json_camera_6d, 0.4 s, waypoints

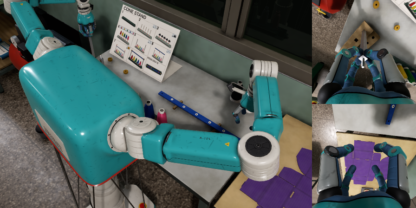R 321 53 1043, 1 70 72, 99 -12 11, 57, tips 0 -36 123, 36 0 123, 0 35 123, -36 0 123. L -348 -364 1553, 1 69 73, 82 -42 38, 7, tips 0 9 122, 11 0 123, 0 -12 122, -9 0 123. Base. Camera 1116, -1 -69 -72
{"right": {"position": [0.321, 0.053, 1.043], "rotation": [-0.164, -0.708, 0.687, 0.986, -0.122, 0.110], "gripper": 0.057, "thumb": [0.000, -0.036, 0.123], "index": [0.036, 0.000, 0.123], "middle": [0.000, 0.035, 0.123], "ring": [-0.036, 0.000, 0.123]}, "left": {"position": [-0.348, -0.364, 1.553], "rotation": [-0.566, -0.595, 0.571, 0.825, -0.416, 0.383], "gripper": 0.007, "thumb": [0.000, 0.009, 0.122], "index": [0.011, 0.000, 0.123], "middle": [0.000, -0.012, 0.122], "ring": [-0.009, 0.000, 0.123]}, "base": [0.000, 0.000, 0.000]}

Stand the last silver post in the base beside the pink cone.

{"right": {"position": [0.321, 0.054, 1.043], "rotation": [-0.164, -0.708, 0.687, 0.986, -0.122, 0.110], "gripper": 0.057, "thumb": [0.000, -0.036, 0.123], "index": [0.037, 0.000, 0.123], "middle": [0.000, 0.036, 0.123], "ring": [-0.036, 0.000, 0.123]}, "left": {"position": [-0.338, -0.388, 1.511], "rotation": [-0.566, -0.595, 0.571, 0.824, -0.417, 0.383], "gripper": 0.000, "thumb": [0.000, -0.018, 0.100], "index": [-0.027, 0.000, 0.087], "middle": [0.000, 0.025, 0.087], "ring": [0.029, 0.000, 0.086]}, "base": [0.000, 0.000, 0.000]}
